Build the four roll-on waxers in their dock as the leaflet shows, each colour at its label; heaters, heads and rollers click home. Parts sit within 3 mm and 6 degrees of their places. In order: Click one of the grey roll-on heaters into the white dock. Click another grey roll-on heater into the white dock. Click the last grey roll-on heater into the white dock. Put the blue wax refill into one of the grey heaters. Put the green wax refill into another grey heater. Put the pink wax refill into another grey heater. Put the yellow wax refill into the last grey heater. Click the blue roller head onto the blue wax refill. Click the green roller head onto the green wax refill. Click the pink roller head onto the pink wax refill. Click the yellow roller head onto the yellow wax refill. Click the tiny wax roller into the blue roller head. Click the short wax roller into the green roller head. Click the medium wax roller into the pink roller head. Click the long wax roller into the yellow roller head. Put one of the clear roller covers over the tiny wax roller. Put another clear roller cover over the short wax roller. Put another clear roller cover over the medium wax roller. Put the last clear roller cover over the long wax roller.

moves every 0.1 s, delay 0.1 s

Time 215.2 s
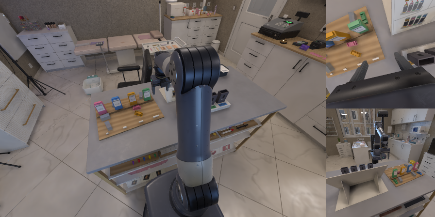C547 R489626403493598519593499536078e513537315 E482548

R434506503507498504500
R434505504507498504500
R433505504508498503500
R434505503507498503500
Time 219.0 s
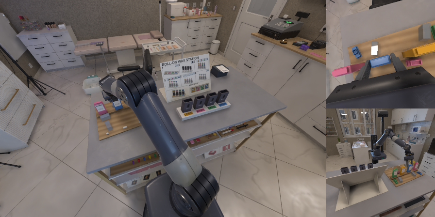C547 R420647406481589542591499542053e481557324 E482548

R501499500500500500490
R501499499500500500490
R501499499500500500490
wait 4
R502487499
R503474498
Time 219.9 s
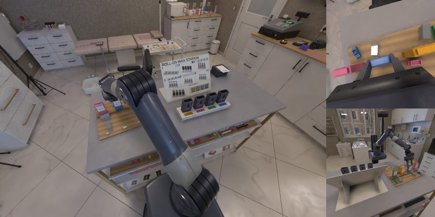C547 R420647406482589542591499542053e481556324 E482548

R507461495
R515456491
R533460488
R551469488
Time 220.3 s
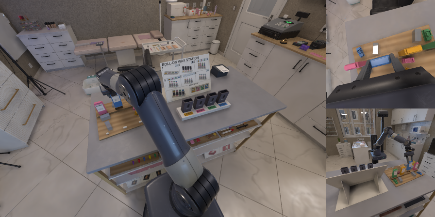C547 R427629403481589542591499542053e489546317 E482548

R562478493500501500500
R564484499
R566489505500501500500
R565492507
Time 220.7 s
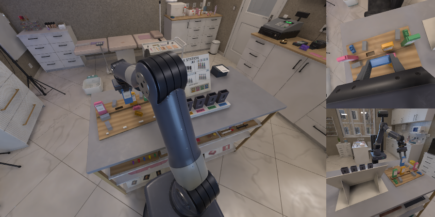C547 R450622402481589543591500541053e504536310 E482548

R567493508500501500500
R566493508500502500500
R565493509
R564494509
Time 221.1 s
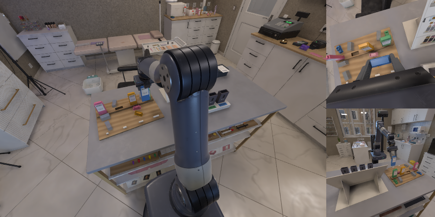C547 R482619406482588543592500539053e516532306 E482548

R565494509500501499500
R565494508
R565493508500501500500
R564493508501502500500
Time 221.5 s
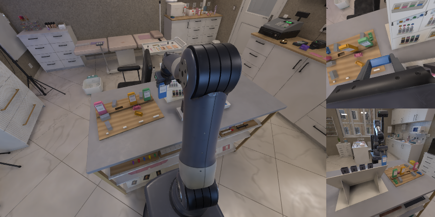C547 R506617409482589543592500539053e525531306 E482548

R564494508
R564494509
R565494509500501500500
R565494508500502500500
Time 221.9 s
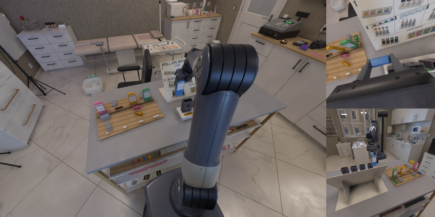C547 R534614413483588544593500537053e533533309 E482548

R565493508
R564493508500501499500
R564494509500501499500
R564494509
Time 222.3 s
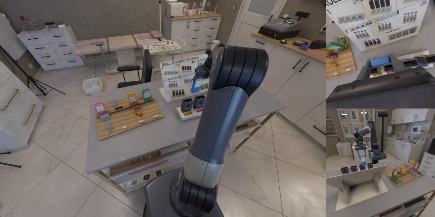C547 R562612416483588544593500535053e544538315 E482548

R565494508500502500500
R563494508
R559495507
R553497507501501499500
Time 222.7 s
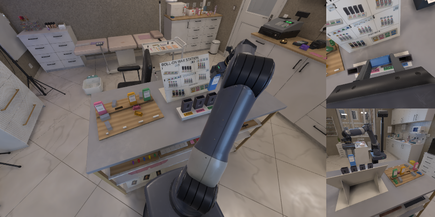C547 R590609420484589544594500534053e558547323 E482548

R544499506
R534502504
R521507502500501500500
R509510501
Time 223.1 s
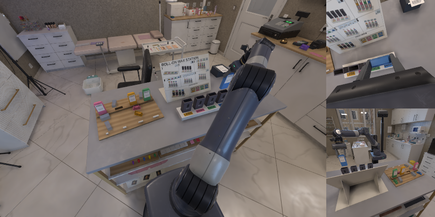C547 R607610422485588544594500533053e567556328 E482548

R501506500
R499501499
hold
hold
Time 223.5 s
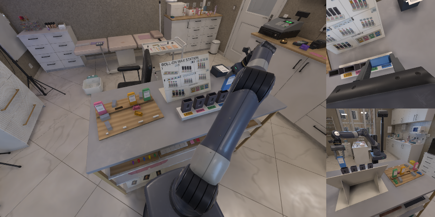C547 R609613423485588544595500532053e567557328 E482548

hold
hold
R498499499
R497499499
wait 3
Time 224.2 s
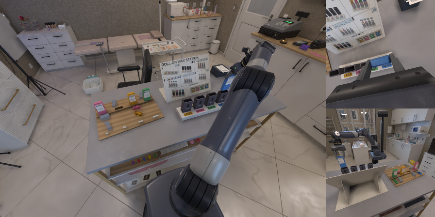C547 R608613423485588544595500532053e567557328 E482548

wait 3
R500504498
R501509497501501500500
R501509497
R500506498500501500500
R500506499
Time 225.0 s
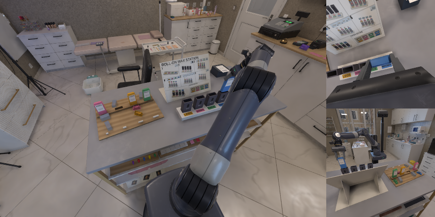C547 R608617422485588545595500532053e567556328 E482548

R499506500
R499503499
hold
hold
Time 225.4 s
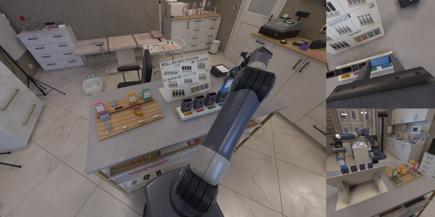C547 R608619422485588545595500531053e567556328 E482548

hold
R500507499
R500515499
R500522500
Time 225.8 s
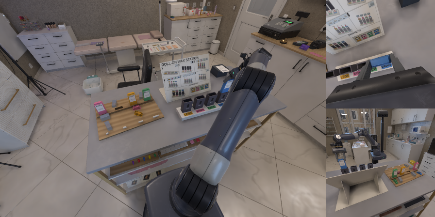C547 R609623422485588545595500531053e567557328 E482548

R499525499
R499527499
R500524499
R500520499
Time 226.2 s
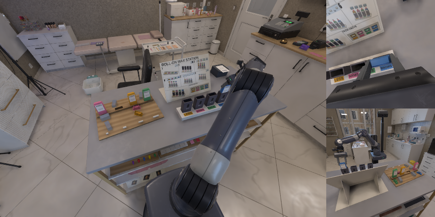C547 R609634422485588545595500531053e569559330 E482548

R499515499
R499512499
R500507499
R500503499
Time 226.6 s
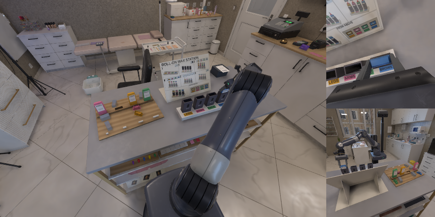C547 R609639422485588545595500531053e569561331 E482548

hold
hold
R500499499
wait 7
R500499499500500500514
hold
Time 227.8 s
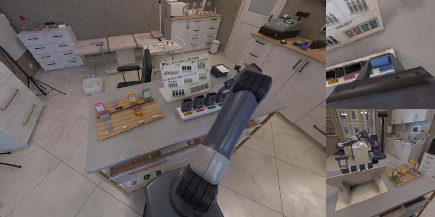C547 R609639422485588545595500531055e569561331 E482548

hold
hold
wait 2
R499489499
R498477499
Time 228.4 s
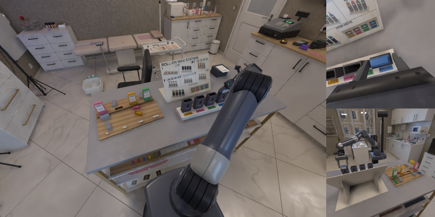C547 R609639422485588545595500531067e569561330 E482548

R493465500
R485460499499500500500
R467467500498499499500
R449482501497499499500
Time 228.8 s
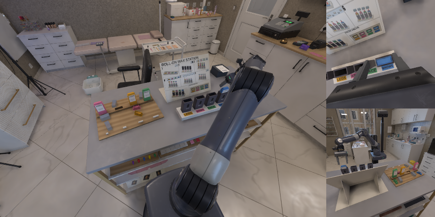C547 R601623422486589543595500532067e563554328 E482548

R440495502496499499500
R439502501496498499500
R439505501496498499500
R438506501496499499500
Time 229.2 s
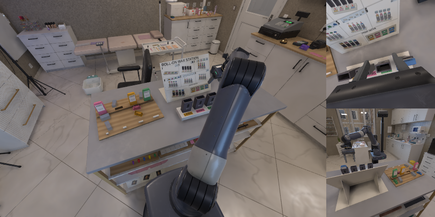C547 R576623424486592538594500534067e550547326 E482548

R437506501496499499500
R439505501497498498500
R439505501497498498500
R438505501496499499500
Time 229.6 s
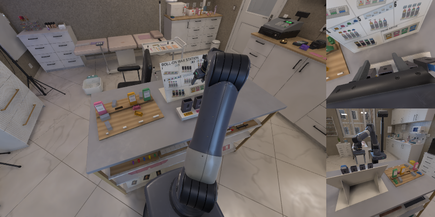C547 R552625425488593534594499535067e538544326 E482548

R439505501496499499500
R438505502496498499500
R439504502496498499500
R439504501496499499500
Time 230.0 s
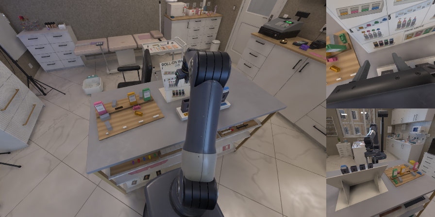C547 R525628426489596527593500537067e527545330 E482548

R439504501497499499500
R440505501497498499500
R440504501497498499500
R441504501496499499500
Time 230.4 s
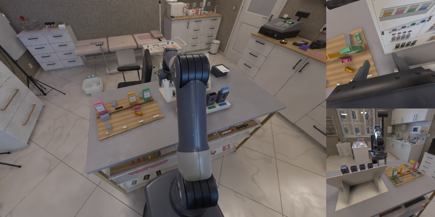C547 R499630427491597522592499539067e515550334 E482548

R446504501497499499500
R453504501498499499500
R461506500498499500500
R471509500498499500500
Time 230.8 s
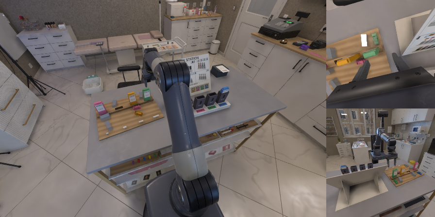C547 R476632428493598518591499541067e505558339 E482548

R484512500
R495511500
R500507499
hold
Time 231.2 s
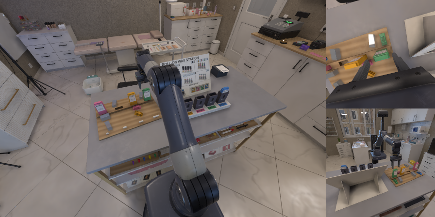C547 R470637428493598516591500541067e502561340 E482548

hold
hold
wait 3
R502499500
hold
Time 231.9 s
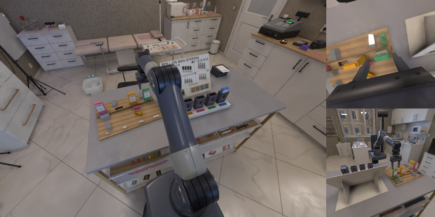C547 R470637428493598516591500541067e502561340 E482548

R502499499
hold
R501499499
R501503499
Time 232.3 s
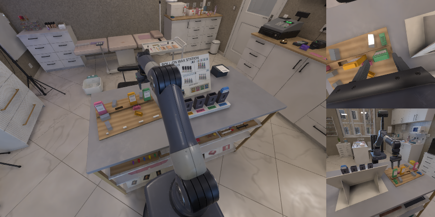C547 R470637428493598516591500541067e502561340 E482548

R501509500499500499500
R500515500
R500519500
R501518499
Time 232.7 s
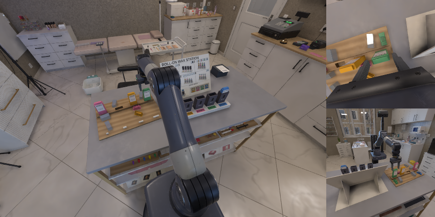C547 R470644428494599515591499541067e502563342 E482548

R501513499
R501507499
R501503499
hold
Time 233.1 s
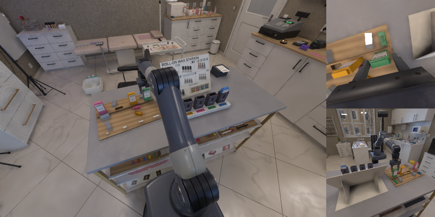C547 R470648428494599515591499541067e501564343 E482548

hold
hold
R500499499500499500460
R500499499500499500460
R501499499500500500460
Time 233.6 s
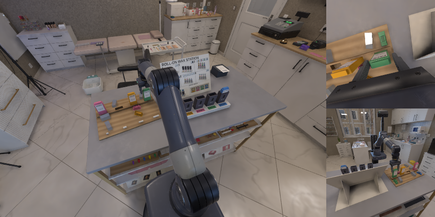C547 R470648428494599515591499542067e501564343 E482548

hold
hold
hold
R500499500500500501460
R501499500500500501490
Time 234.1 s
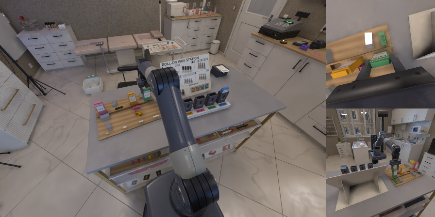C547 R470648428493599515591500542053e501564343 E482548

R501499499500500500490
R501499499500500500490
hold
hold
hold
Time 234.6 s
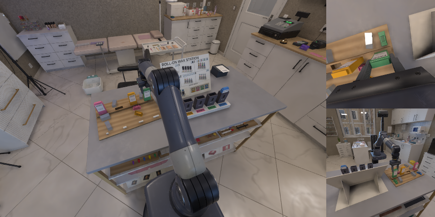C547 R470648428493599515591500542053e502564343 E482548

hold
R500488499
R502475499
R508462498
R517456497
